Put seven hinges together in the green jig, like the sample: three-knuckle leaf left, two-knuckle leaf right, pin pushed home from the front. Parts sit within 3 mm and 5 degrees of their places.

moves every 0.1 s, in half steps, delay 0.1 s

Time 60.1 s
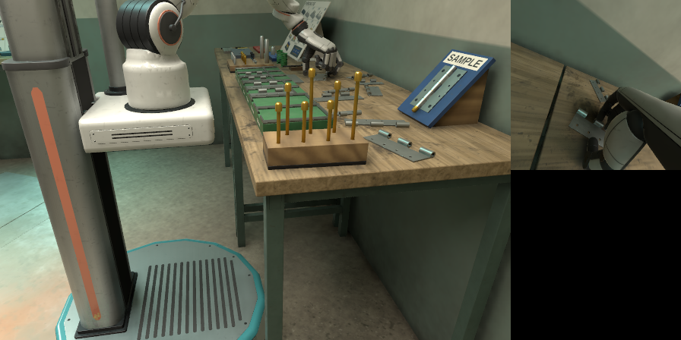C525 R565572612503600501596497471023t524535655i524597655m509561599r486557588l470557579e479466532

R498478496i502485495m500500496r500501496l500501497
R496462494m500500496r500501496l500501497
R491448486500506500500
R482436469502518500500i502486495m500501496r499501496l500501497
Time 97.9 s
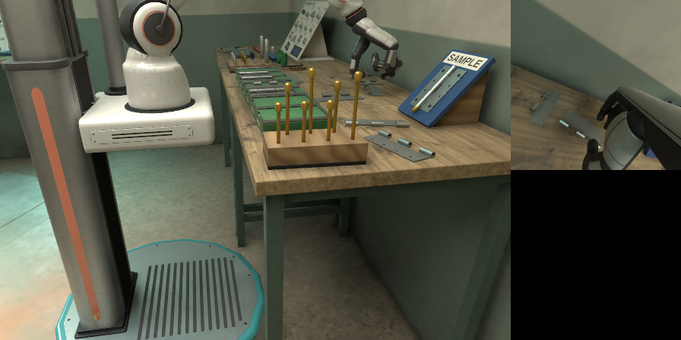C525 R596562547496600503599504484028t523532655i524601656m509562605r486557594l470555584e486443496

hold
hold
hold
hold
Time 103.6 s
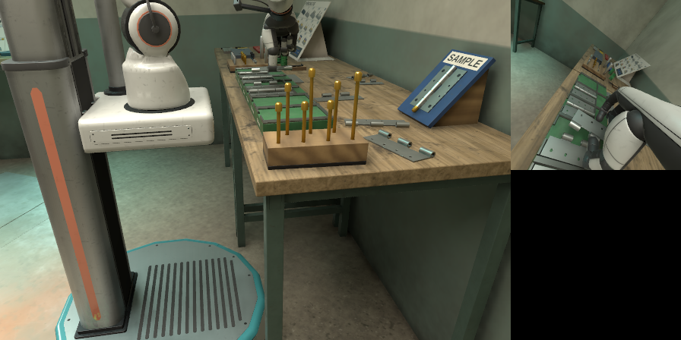C525 R512552543500600510500490600023t524537655i525598657m509564588r485561580l469560572e443425470

R484530497500486504500
R492518496
hold
hold
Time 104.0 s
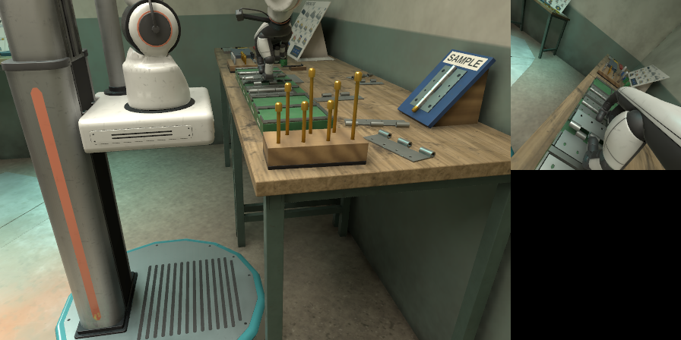C525 R507557542497600509485490598023t524537655i525598657m509564588r485561580l469560572e449425472

hold
hold
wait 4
R500500498502500504500
R502504498502500508500
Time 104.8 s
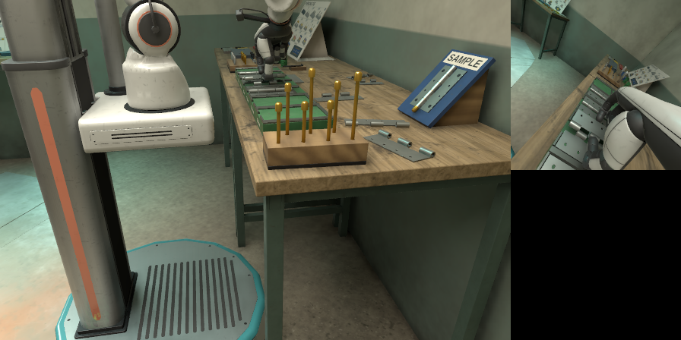C525 R507557542496599510486490598023t524537655i525598657m509564588r485561580l469560572e449425472

R502510498502498508500
R500514498502498506500
R498516496
R500514496
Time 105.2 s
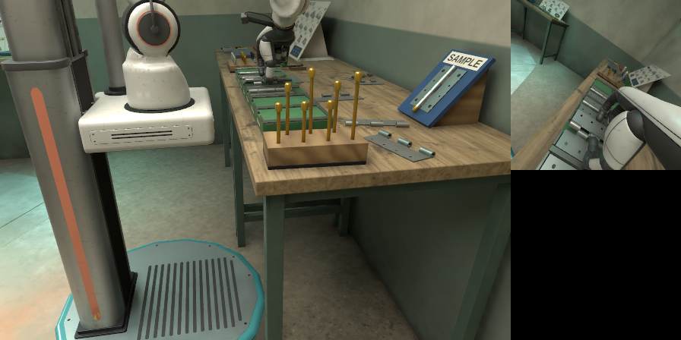C525 R507560542491599511485488598023t524537655i525598657m509564588r485561580l469560572e454426474

R498512496
R498510498t500512496i502485493
R498504498t500504499i501495498
Rt500499500i500501500
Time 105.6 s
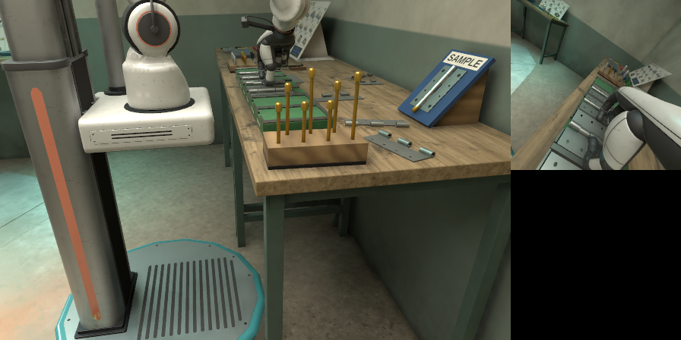C525 R508562542491599511486488598023t524537654i525598657m509564588r485561580l469560572e457427475

R498500496t500498500
R498500496t500497501i500502500
Ri500503500
R498498498t499496502i499504501m500499503r500499502l500499502
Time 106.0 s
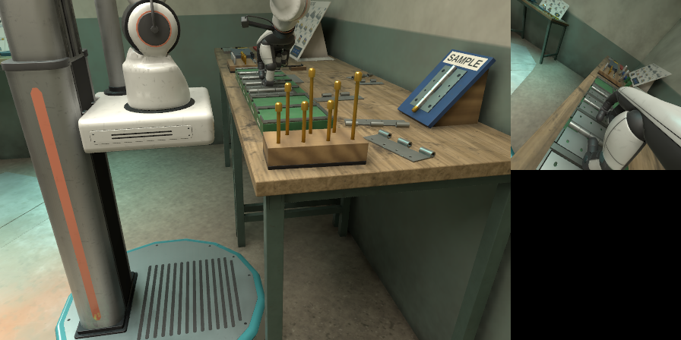C525 R508561542491599511486488598026t524535654i525599657m509564588r485561580l469560572e456427475

R498496496t499496502
R498490496r500499502
R498482498m500500501
R500474498m500499506r500499505l502498504
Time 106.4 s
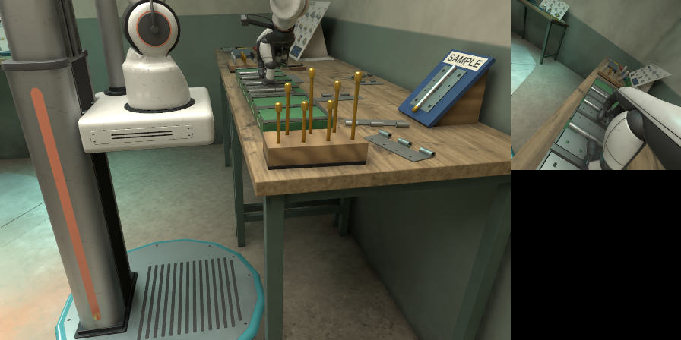C525 R507560542491599511485488598031t523531656i524603658m509563591r485560582l468559574e456426475

R500470496i500499500m500500508r500498506l501499504
R498468496t500500499m500500509r500499504l501498507
R498472498i499499499m500499508r500500503l501499506
R498482498r500500503l501498504
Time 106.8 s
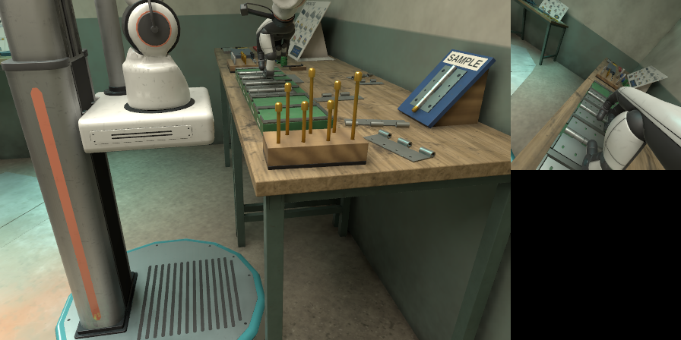C525 R507553542492599511485487598030t523531656i524602658m509563601r486558587l469557580e450425472

R500492498l501500502
Rm500500501r500500503l501500502
Rr500500503
R498500496
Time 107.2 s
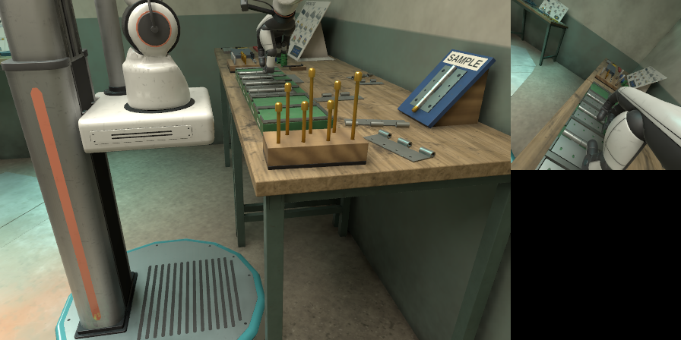C525 R508552542491599511485488598029t523531655i523602657m509561605r486558591l470556584e449425472

R500498496t500503499i500497499r500499502
R518492493t500503500i500498499
R539488490498500498500t500507499i501493498m500500497r500500498l500500497
R565494484496500498500t500499501i500499500m500500501r500500501l500499500
R583504479496502498500t500500499r500500501l500500501
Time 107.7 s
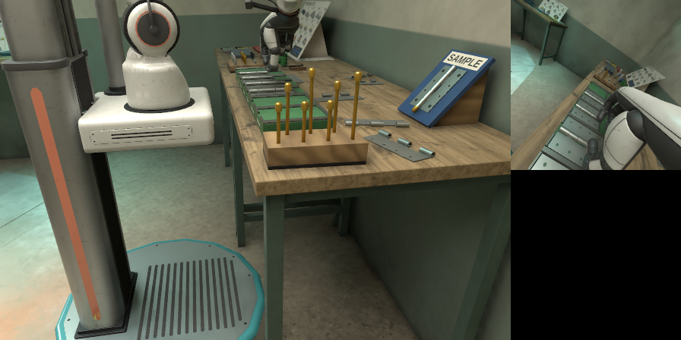C525 R512550541492599511485488598024t523535655i524598656m509561604r486557593l470556584e451425472

R599510474496502496500t500498500
R603514474494500496500
R607516476494500494500
R603518476494500494500
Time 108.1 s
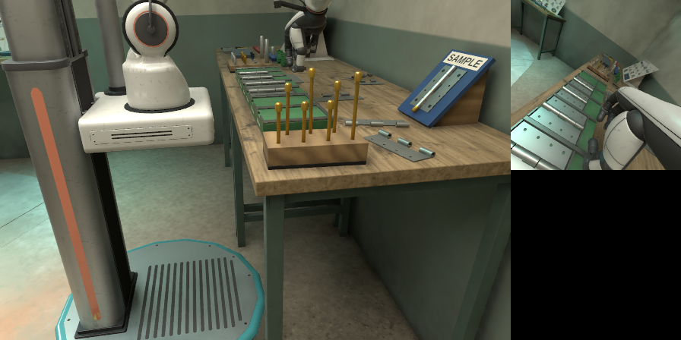C525 R532551537493599507486492599025t523534655i524598656m509561606r486557594l469556585e465429475

R603520474494502494500
R601524476494502494500
R591526479494500494500
R577528482496500494500
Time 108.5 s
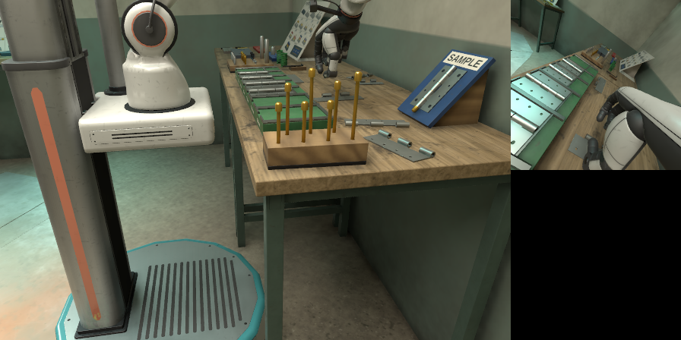C525 R556556531495600503486496599025t523534655i524598656m509561606r486557594l469556585e482436477

R555530485498502494500
R533528490
R514518495498500496500
hold
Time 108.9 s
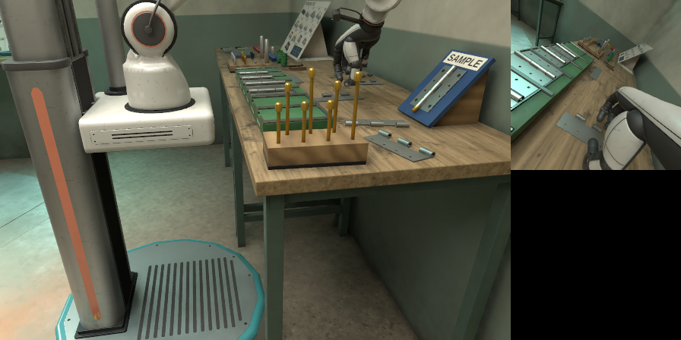C525 R569562528496600501487499599025t523534655i524598656m509561606r486557594l469556585e493443478

hold
hold
hold
hold
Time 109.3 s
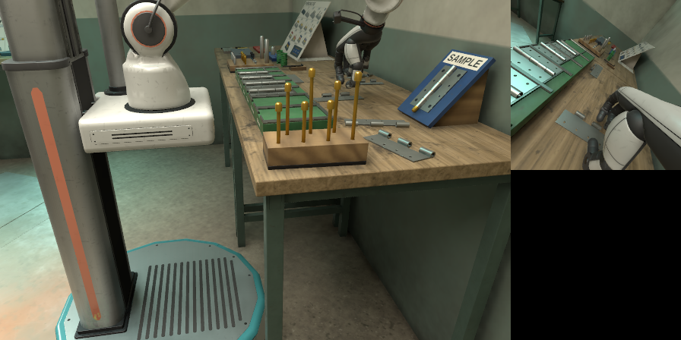C525 R569562528498600500486500599025t523534655i524598656m509561606r486557594l469556585e493443478

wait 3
R488510501
R478522503
R476530505
R480532503
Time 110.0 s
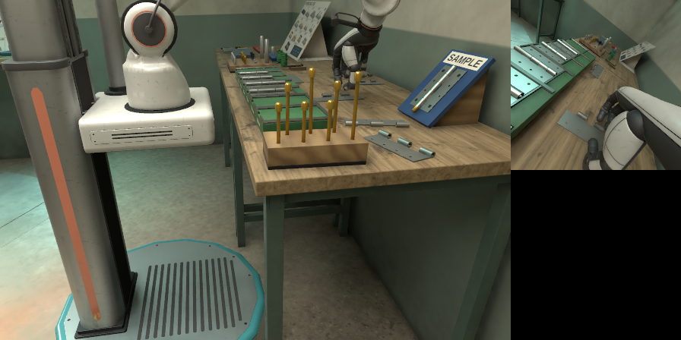C525 R567565529498600500486500599025t523534655i524598656m509561606r486557594l469556585e492443478

R488532499
R494530496
R498522498
R498514498
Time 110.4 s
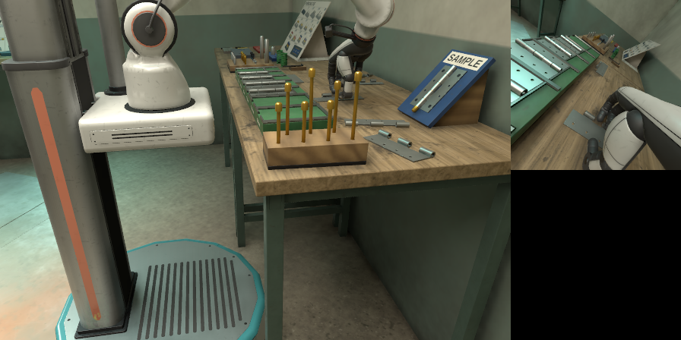C525 R565572530498600499486500599025t523534655i524598656m509561606r486557594l469556585e494444479

R498508498
R498506496500498498500i500501501
hold
hold
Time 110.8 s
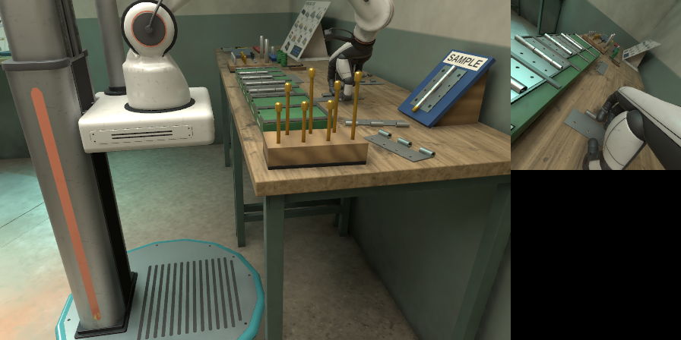C525 R565573530498600500486500599025t523534655i524598656m509561606r486557594l469556585e495445479

R498504496
R498502496t501504500i500499501
Rt501506500i500496501
R498502496
Rt500499500i501495501
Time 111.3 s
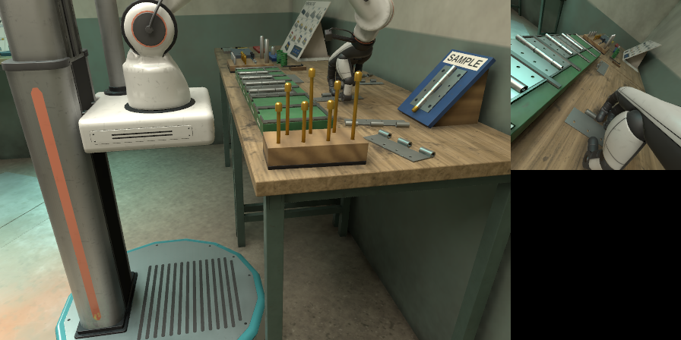C525 R565573530498600500486500599020t524538655i524596656m509561606r486557594l469556585e495445479

R498502496500500500500i500499500
Rt500504498i501495498m500500498r500500498l501500498
Rt501511496i502490495m500499495r500500496l501500496
Rt501516495i502486494r500500496
Rm500500495r500500496l501501496
